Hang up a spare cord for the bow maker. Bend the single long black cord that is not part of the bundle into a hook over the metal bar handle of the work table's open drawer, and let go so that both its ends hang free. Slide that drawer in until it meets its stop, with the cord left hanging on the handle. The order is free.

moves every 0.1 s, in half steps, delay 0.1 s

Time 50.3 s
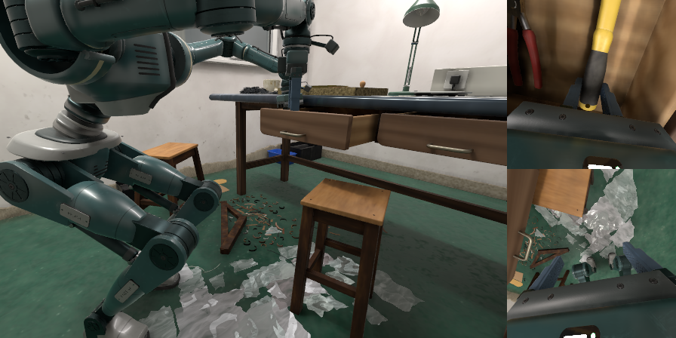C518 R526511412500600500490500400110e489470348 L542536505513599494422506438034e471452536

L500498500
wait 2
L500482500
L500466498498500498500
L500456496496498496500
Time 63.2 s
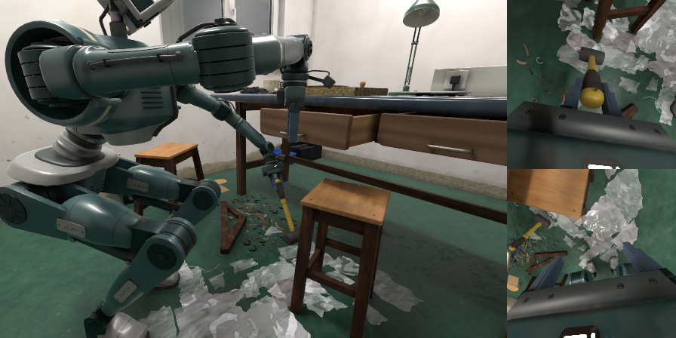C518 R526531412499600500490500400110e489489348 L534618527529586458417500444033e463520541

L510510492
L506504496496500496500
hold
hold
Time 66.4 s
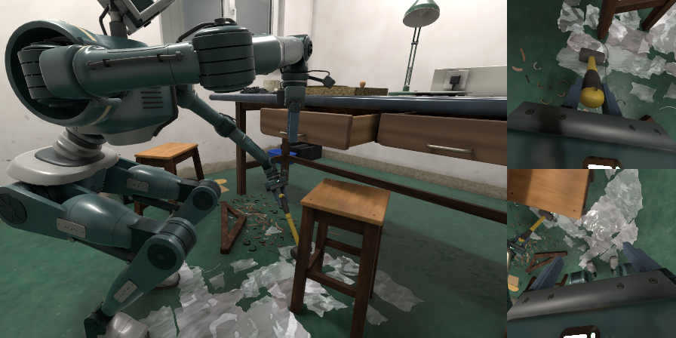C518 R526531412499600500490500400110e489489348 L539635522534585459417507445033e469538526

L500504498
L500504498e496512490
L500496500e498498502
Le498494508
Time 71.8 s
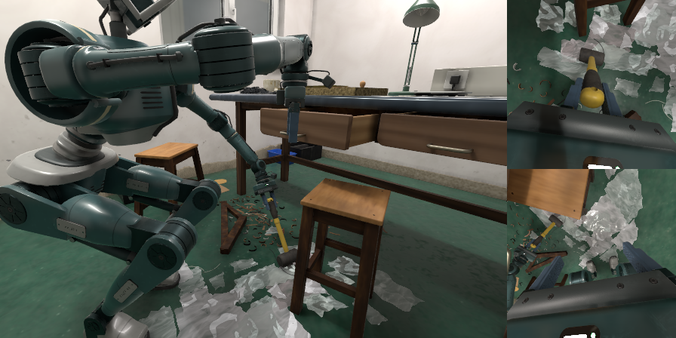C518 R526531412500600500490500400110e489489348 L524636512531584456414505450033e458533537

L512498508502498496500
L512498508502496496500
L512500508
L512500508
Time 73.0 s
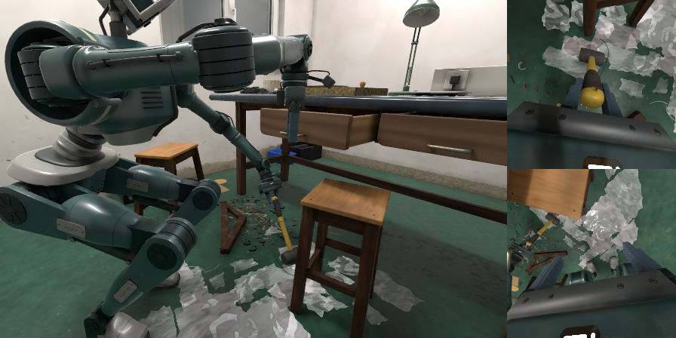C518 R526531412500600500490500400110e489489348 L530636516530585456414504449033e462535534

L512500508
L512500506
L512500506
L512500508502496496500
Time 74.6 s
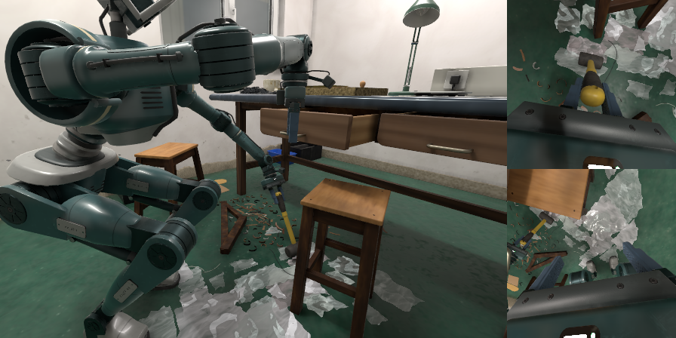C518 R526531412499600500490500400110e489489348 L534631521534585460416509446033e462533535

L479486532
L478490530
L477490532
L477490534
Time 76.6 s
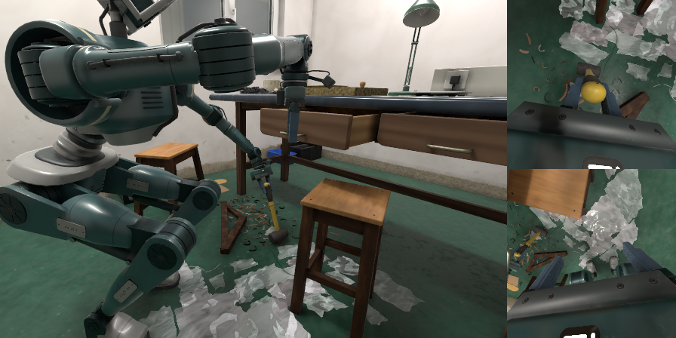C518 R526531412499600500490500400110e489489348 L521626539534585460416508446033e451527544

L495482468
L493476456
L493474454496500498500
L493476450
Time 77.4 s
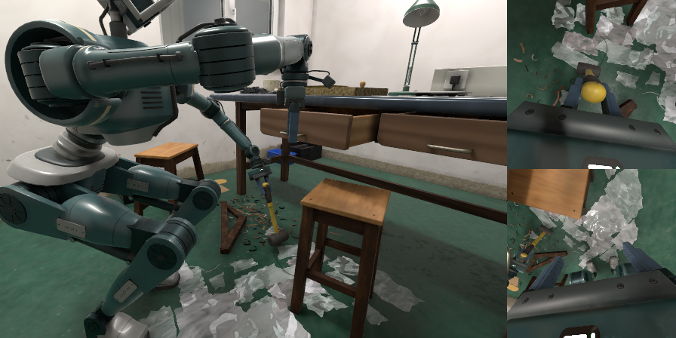C518 R526531412499600500490500400110e489489348 L518620522534585460416509446033e448519548

L493496446e514490498
L493496446e510496498
L491498444498502498500e512498496
L491498444e516498494
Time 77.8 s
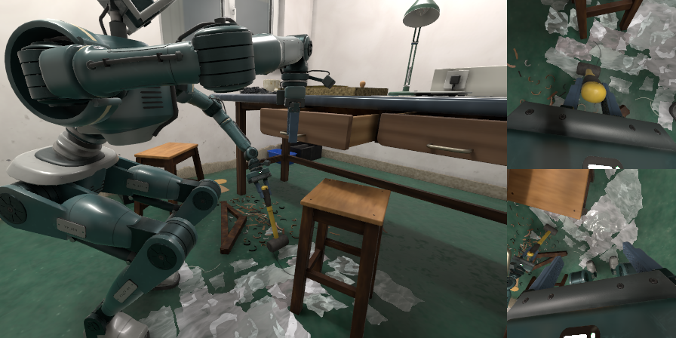C518 R526531412499600500490500400110e489489348 L516620511535585460416509446033e451517548

L493496446e522498492
L491496446498500500500e522498492
L491496444e522500490
L489496442e512508492
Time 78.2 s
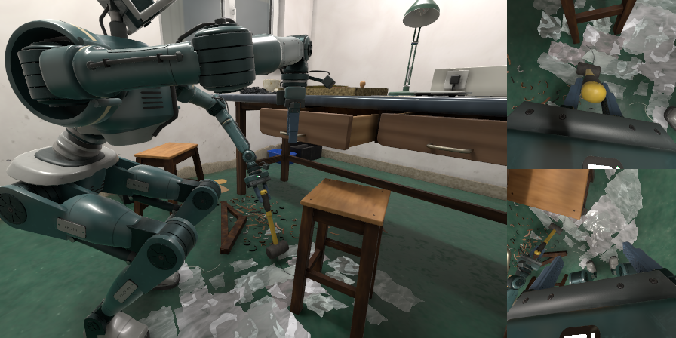C518 R526531412499600500490500400110e489489348 L514620499534585460416509446033e456516546

L489496442
L489498442
L489504448496500496500
L493516468
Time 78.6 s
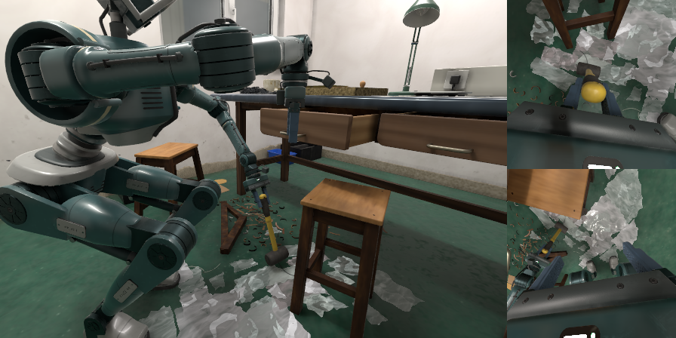C518 R526531412499600500490500400110e489489348 L512621487534585460416508446033e457519545

L496524486
L500516498500500500500
hold
hold
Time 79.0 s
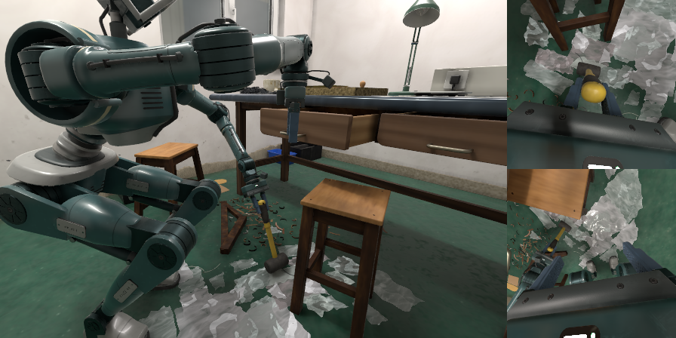C518 R526531412499600500490500400110e489489348 L511625482534585459416508446033e457524542

hold
hold
L500500500
L502502500
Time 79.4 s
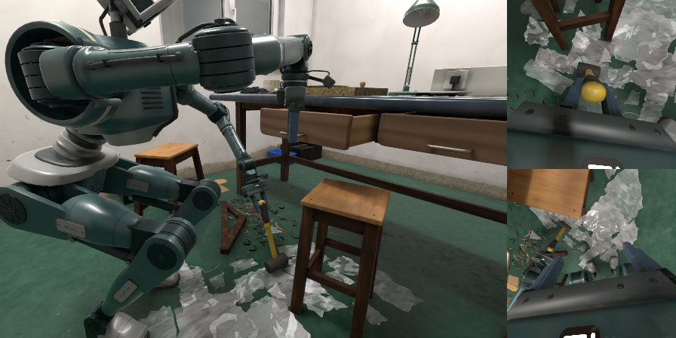C518 R526531412499600500490500400110e489489348 L511625483534585459416508446033e457524542

L502502500
L500502500500500498500
L500502500
L500502500
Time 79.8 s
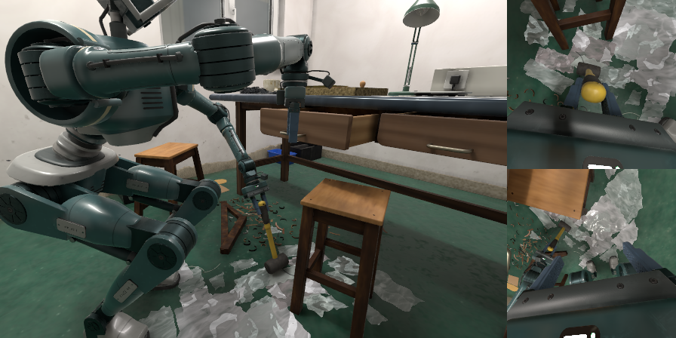C518 R526531412499600500490500400110e489489348 L511626483534585460416509446033e457525542

L500502500
L502502502
L500504500
L500502500
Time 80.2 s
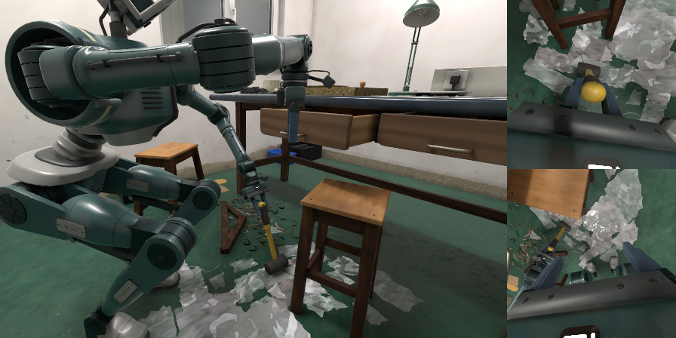C518 R526531412499600500490500400110e489489348 L512627483534585460416509446033e458526542

L500502500
L500502500
L500504500
hold
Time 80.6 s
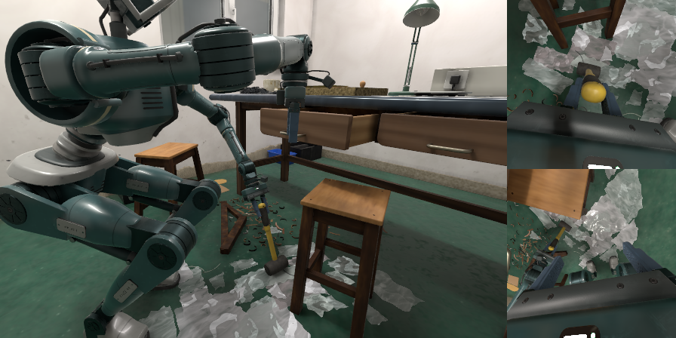C518 R526531412499600500490500400110e489489348 L511628482534585460416509446033e458527541

L500498500
hold
hold
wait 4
L504498504
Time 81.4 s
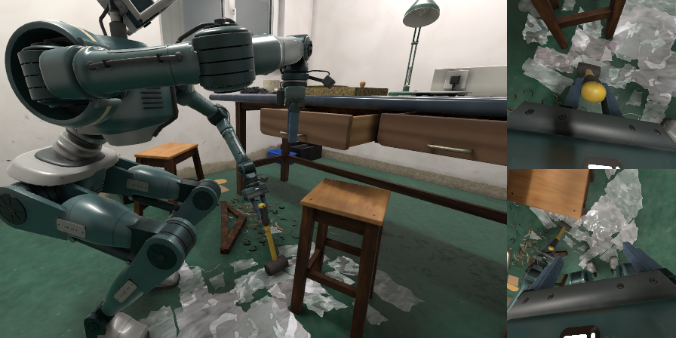C518 R526531412499600500490500400110e489489348 L511629482534585460416509446033e458527541

L508498506
L510496506
L512496508
L514498508
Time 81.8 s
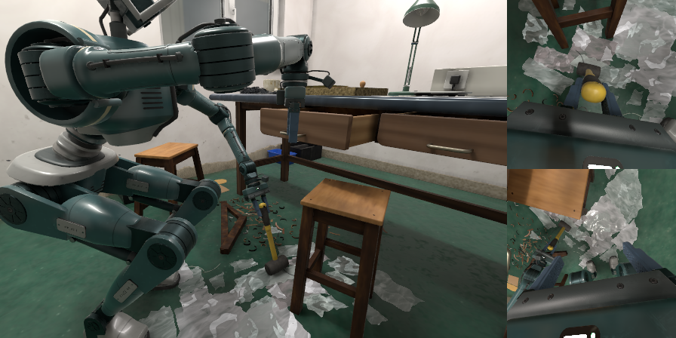C518 R526531412499600500490500400110e489489348 L513629484534585460416508446033e459526541

L512498506
L512498506
L514498508
L514498508
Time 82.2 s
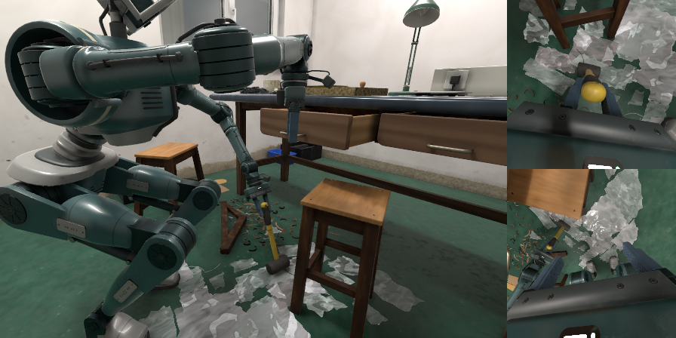C518 R526531412500600500490500400110e489489348 L515629485534585460416508446033e462524540

L508498508498500498500
L510498508
L512496508
L512496508
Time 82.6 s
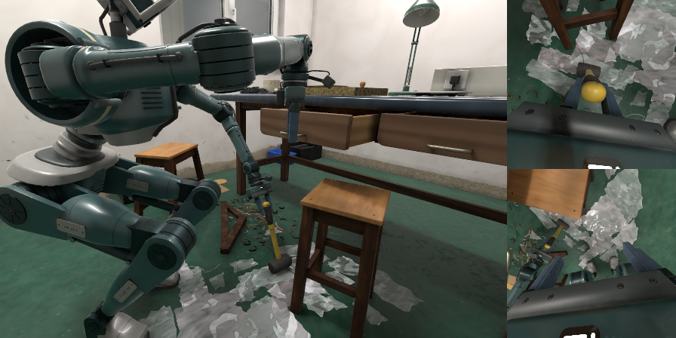C518 R526531412499600500490500400110e489489348 L517629486534585459416508446033e464523539

L510498506
L510498504e508496496
L508496506498500500500e504500498
L512496508
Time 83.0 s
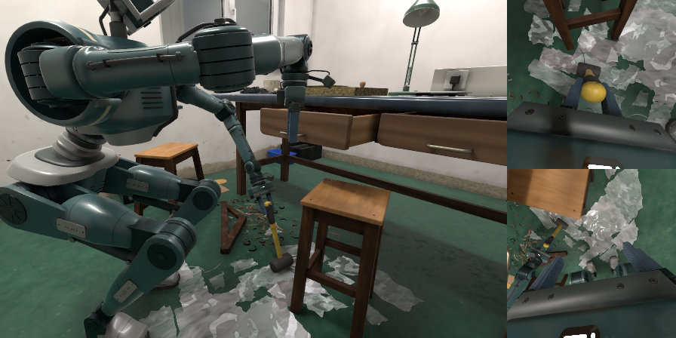C518 R526531412500600500490500400110e489489348 L519629487534585460416508446033e467521538

L510498508
L508498506
L508496506496500498500
L510496508
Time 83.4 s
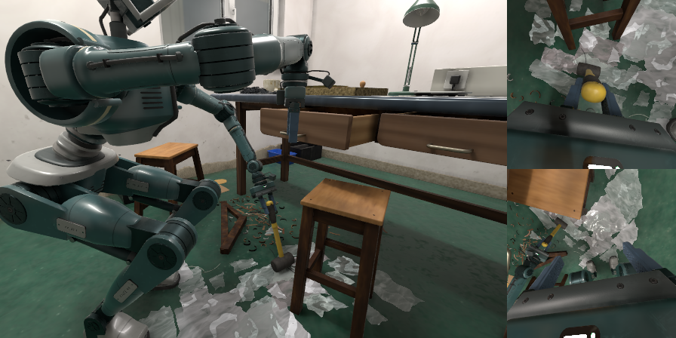C518 R526531412499600500490500400110e489489348 L520629489533585459416507446033e466522538

L510498506
L508496504
L508496504
L508496506
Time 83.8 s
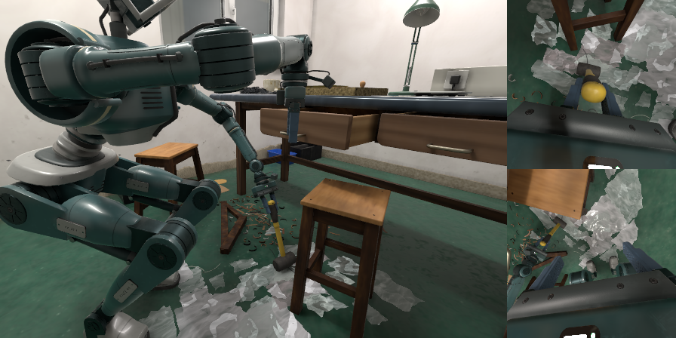C518 R526531412499600500490500400110e489489348 L523629491534585459416508446033e464524539

L508496504
L510496504498500498500
L508498504
L506496502
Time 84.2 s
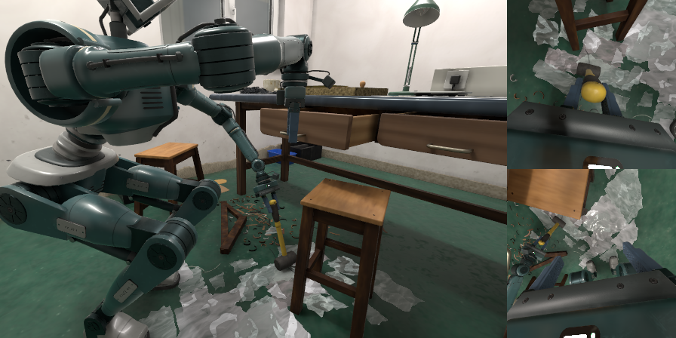C518 R526531412499600500490500400110e489489348 L525629492534585459416507446033e463526538

hold
L500496500
hold
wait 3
L500482498
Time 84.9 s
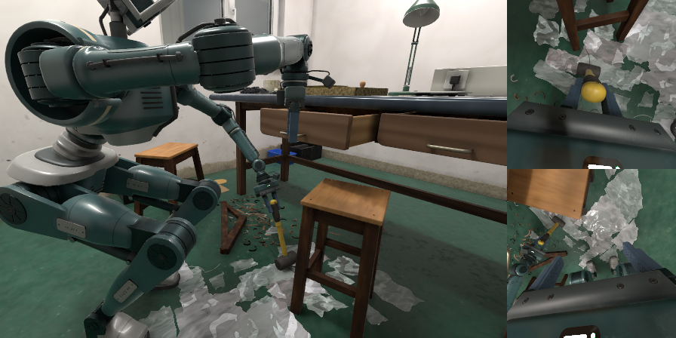C518 R526531412499600500490500400110e489489348 L525629492534585459416507446033e463526538

L500468500
L502462502498502498500
L500464506
L500472516
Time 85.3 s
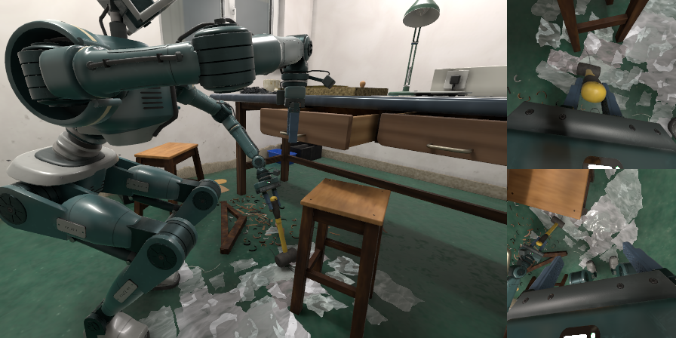C518 R526531412499600500490500400110e489489348 L525624493533585459416507447033e463522540

L502482526
L499492534
L499494538498500498500
L499496538
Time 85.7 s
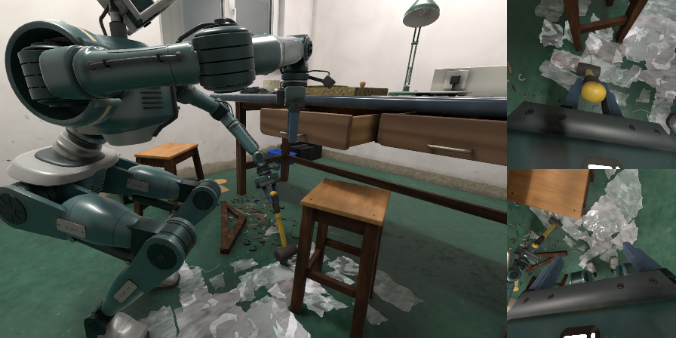C518 R526531412499600500490500400110e489489348 L525620498533585458415507447033e460521543

L499496536
L499496536
L499496536
L501496536
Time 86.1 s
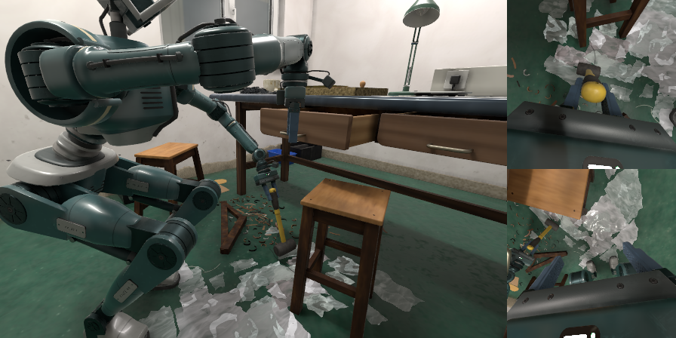C518 R526531412499600500490500400110e489489348 L525620506533584458415507447033e456521544

L501494536e500496504
L499494536e496494506
L499496536
L499496538
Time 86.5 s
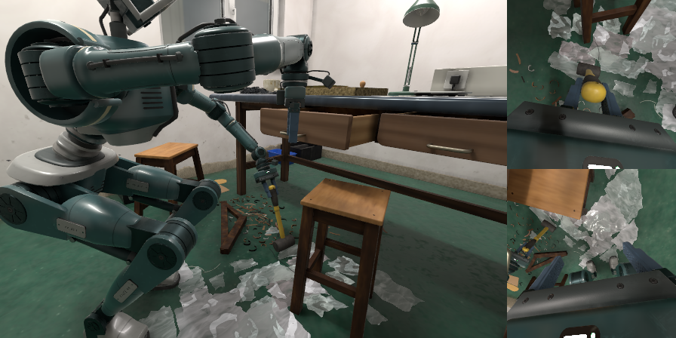C518 R526531412499600500490500400110e489489348 L525620514533584458415507447033e455520545

L501494536
L499496532
L500496526
L500496516
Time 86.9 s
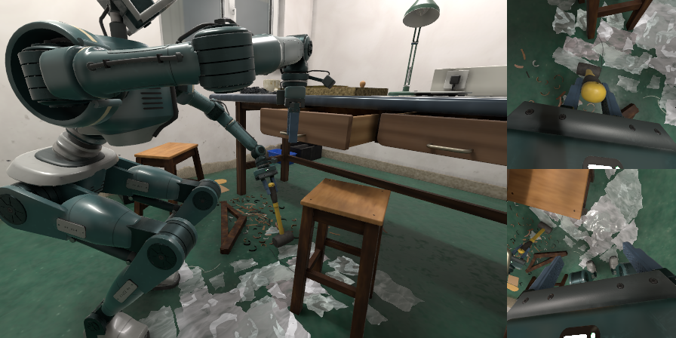C518 R526531412499600500490500400110e489489348 L525620522533585458415507447033e453521546

hold
hold
hold
L502504500
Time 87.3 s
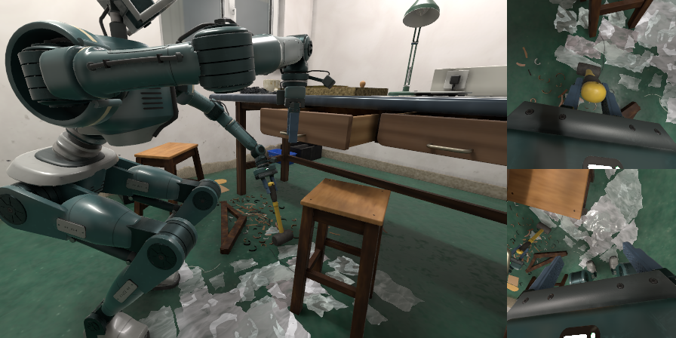C518 R526531412499600500490500400110e489489348 L525620524533585459415507447033e453521546

L502512500
L502518500
L502518502498500500500
L502516502
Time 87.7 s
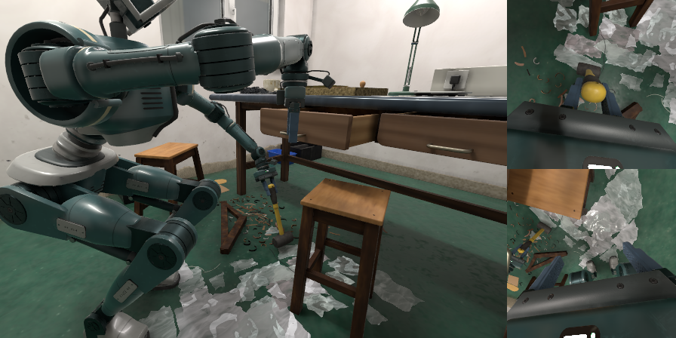C518 R526531412499600500490500400110e489489348 L525623525533585459415507447033e454523545

L504512502
L502506500
hold
hold
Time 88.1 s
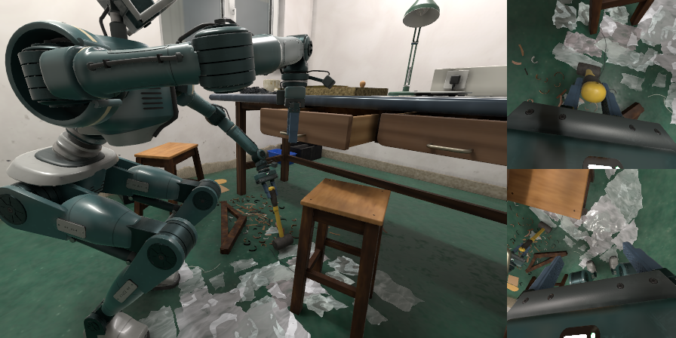C518 R526531412499600500490500400110e489489348 L526626525533585458415507447033e455527543

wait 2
L502500500
L502502500
L500502498
L500502500
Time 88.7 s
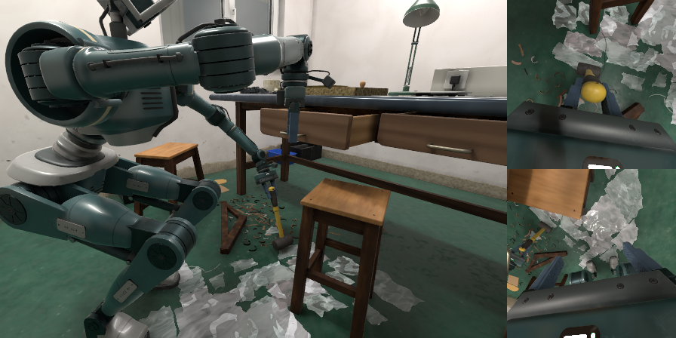C518 R526531412499600500490500400110e489489348 L526627525533585458415507447033e455527542

L500502500
L500502500
L500500500
L500502500
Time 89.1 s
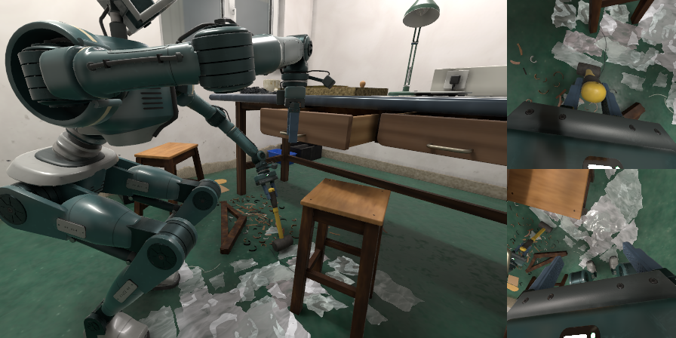C518 R526531412499600500490500400110e489489348 L526628525533585458415507447033e455528542

L502502500
L502502498
L500500498
L500498500
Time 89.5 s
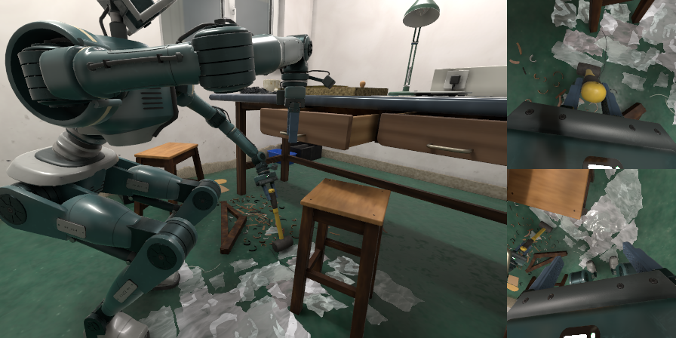C518 R526531412499600500490500400110e489489348 L526629525533585459415507447033e456529541

hold
hold
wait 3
L500496498
L496496496
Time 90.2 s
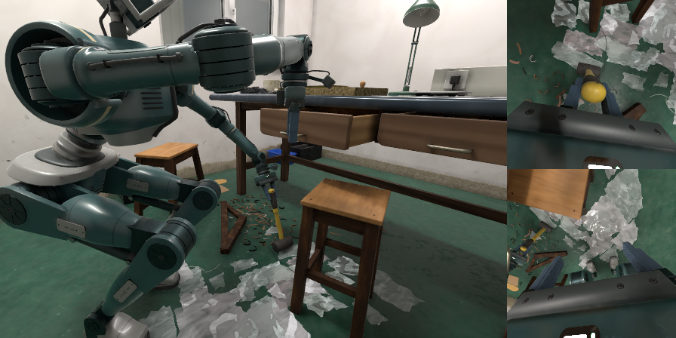C518 R526531412499600500490500400110e489489348 L526629525533585458415507447033e456529541

L492498494
L492498494
L490498494
L488498494496500500500
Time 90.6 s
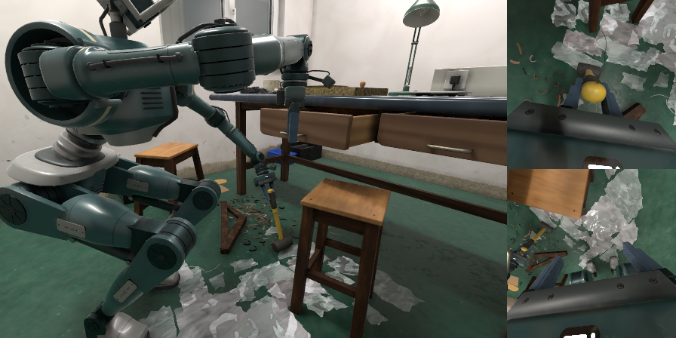C518 R526531412499600500490500400110e489489348 L525629524534585459416508447033e455529542

L488498494
L490496494
L492496494
L492498496
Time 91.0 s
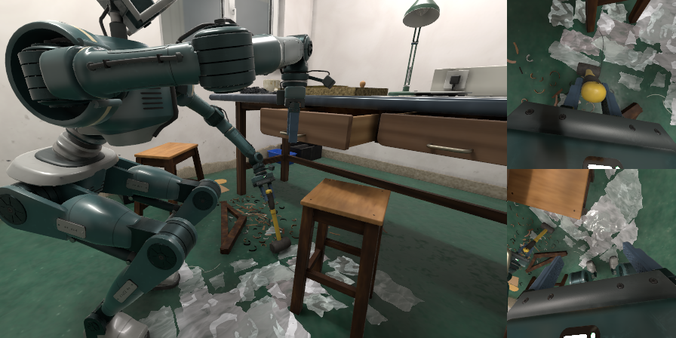C518 R526531412499600500490500400110e489489348 L522629523533585458416507447033e453528543

L490498494
L490498494
L490498492
L490498494
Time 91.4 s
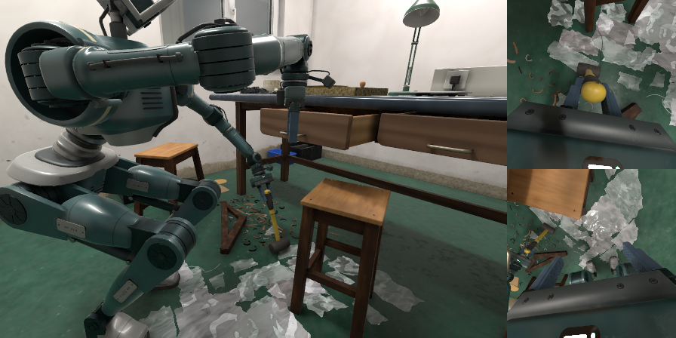C518 R526531412499600500490500400110e489489348 L520629522534584458416507447033e452527544

L490498494
L490498494
L488498494
L488498494
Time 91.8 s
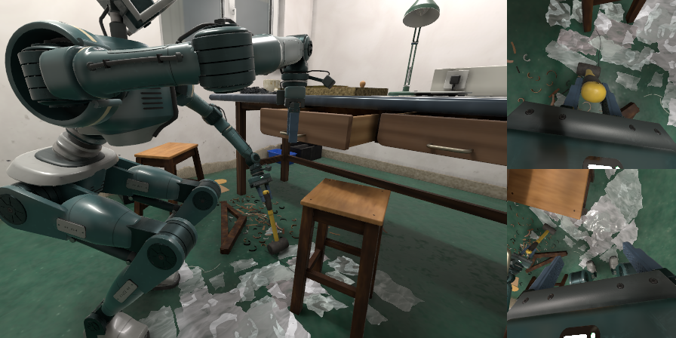C518 R526531412499600500490500400110e489489348 L518629520534584458416507447033e451526544

L490498494
L490498494
L490500494
L490500494
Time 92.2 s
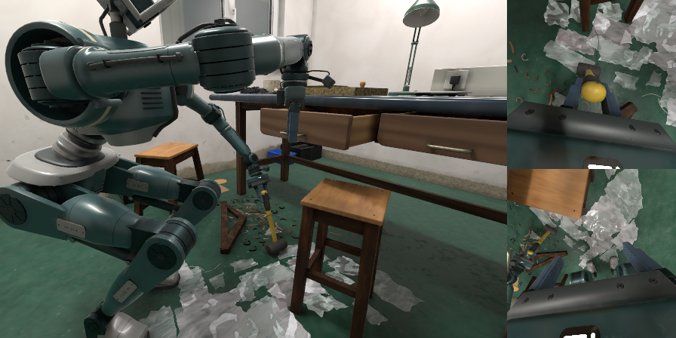C518 R526531412499600500490500400110e489489348 L516629519534584458416508446033e450526545

L488500494
L488500492
L488500492
L488500494
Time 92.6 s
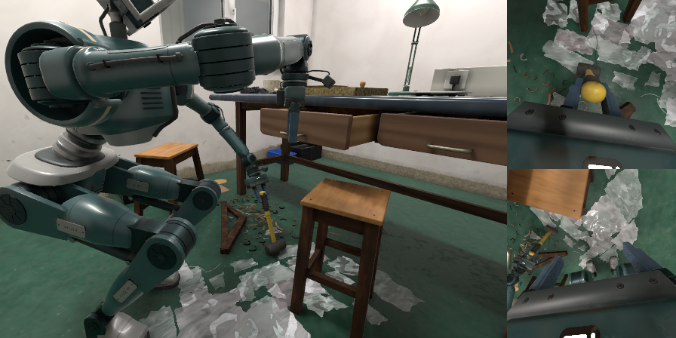C518 R526531412500600500490500400110e489489348 L514629518535584458416508446033e448525546

L488500494
L488500494
L488500494
L488500492
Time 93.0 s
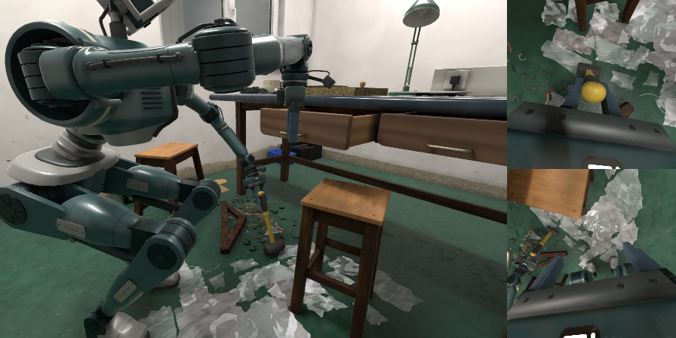C518 R526531412500600500490500400110e489489348 L512629517535584459416509446033e447524547

L488500494
L488500494
L488500494
L490500494
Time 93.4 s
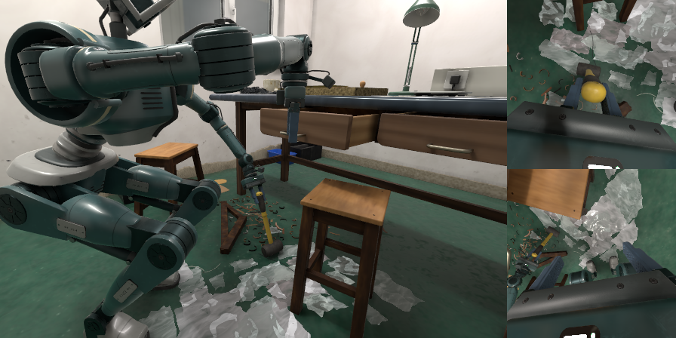C518 R526531412500600500490500400110e489489348 L510629516535584458416508446033e446524547

L488500494
L488500494
L488502494
L492500496
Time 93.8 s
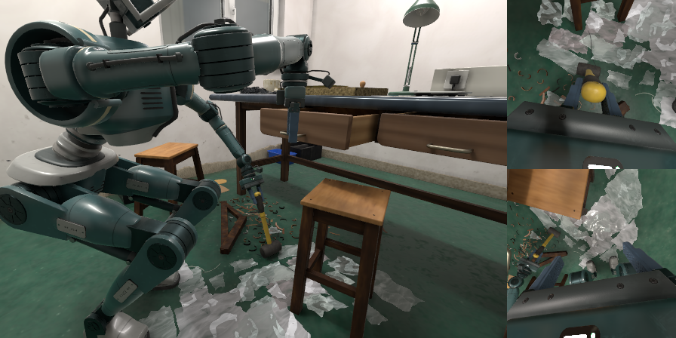C518 R526531412500600500490500400110e489489348 L508629515535584458416508446033e446523548

hold
hold
L500500498498502502500
hold
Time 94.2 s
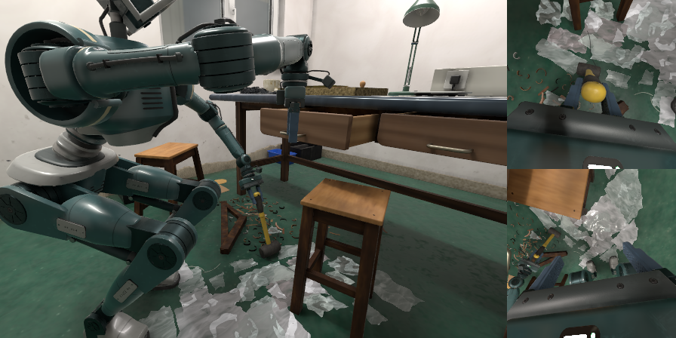C518 R526531412500600500490500400110e489489348 L507629514535584458416508446033e445523548

L498500498
hold
L500492500
L502480502498502504500
L504470508
L504468512
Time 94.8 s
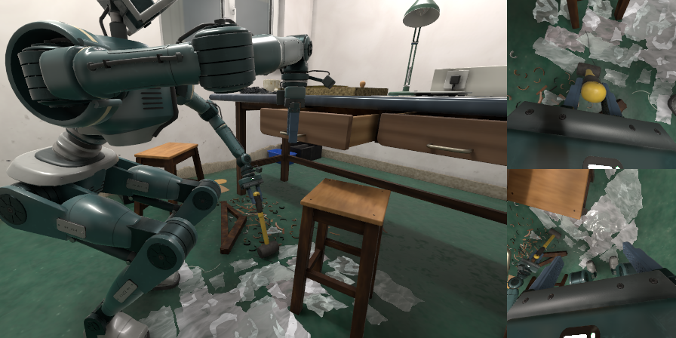C518 R526531412499600500490500400110e489489348 L506628514531585457415505447033e446521548

L494478518
L490486524
L490488526500500498500
L488490526
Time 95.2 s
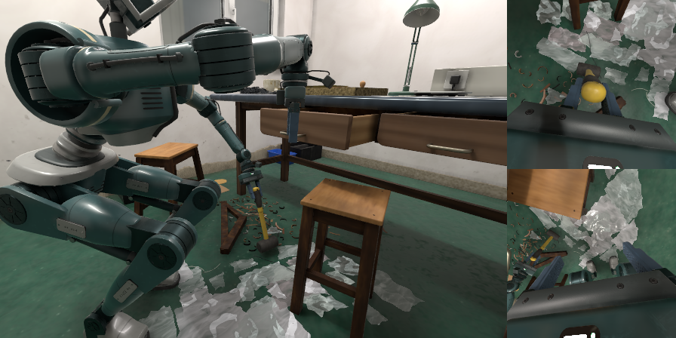C518 R526531412499600500490500400110e489489348 L506624518532585457415505447033e444518550

L488490524
L488492524
L488490526
L488490526
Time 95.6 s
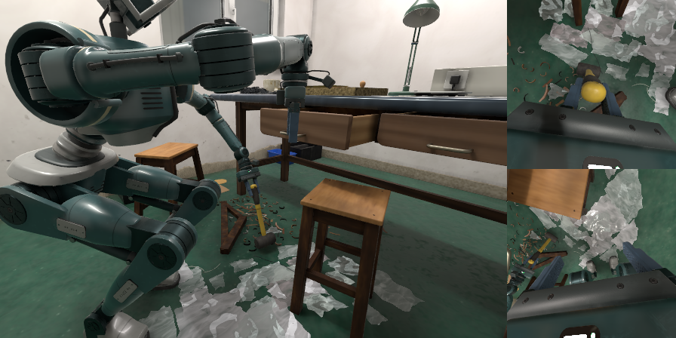C518 R526531412499600500490500400110e489489348 L503622524532585458415506447033e441515551

L490492524
L490492522
L494492516
hold
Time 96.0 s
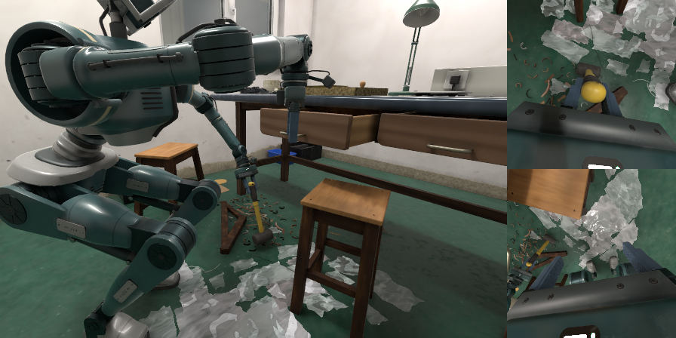C518 R526531412499600500490500400110e489489348 L500621529532585458415506447033e439513552

hold
L502500486498498498500
L500500476498496498500
L499500470e506498500
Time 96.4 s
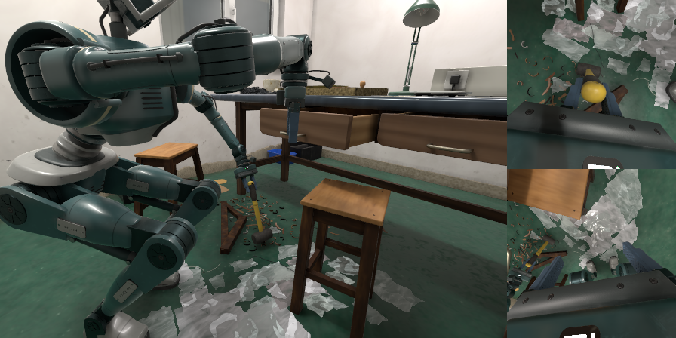C518 R526531412499600500490500400110e489489348 L500621529533585459416506447033e439513552

L500502470496496498500
L500502470
L499500470498498500500
L499500468498498500500
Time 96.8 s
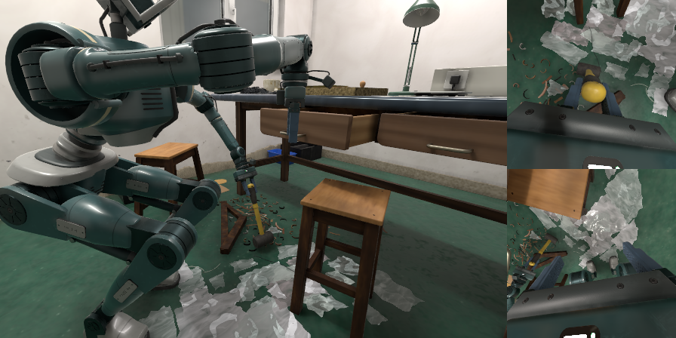C518 R526531412499600500490500400110e489489348 L499622523535585459417507444033e440513552

L503500468496496498500
L501502468496496498500
L500506474498498500500
L502510482
